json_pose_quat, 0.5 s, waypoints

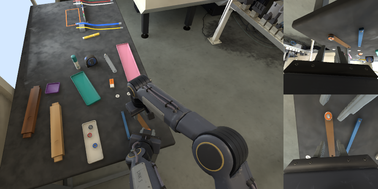R 647 -37 47, 0 0 -100, -37 93 0, 36. L 555 -55 63, 66 -28 -69, 38 92 0, 33. Base. Camera 318 19 714, 55 -11 -83, -18 -98 0
{"right": {"position": [0.647, -0.037, 0.047], "rotation": [0.002, 0.191, -0.982, -0.001], "gripper": 0.036}, "left": {"position": [0.555, -0.055, 0.063], "rotation": [0.383, 0.180, 0.903, -0.077], "gripper": 0.033}, "base": [0.000, 0.000, 0.000]}

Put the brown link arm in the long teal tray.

{"right": {"position": [0.650, -0.036, 0.010], "rotation": [0.001, 0.191, -0.982, -0.001]}, "left": {"position": [0.571, -0.063, 0.036]}}
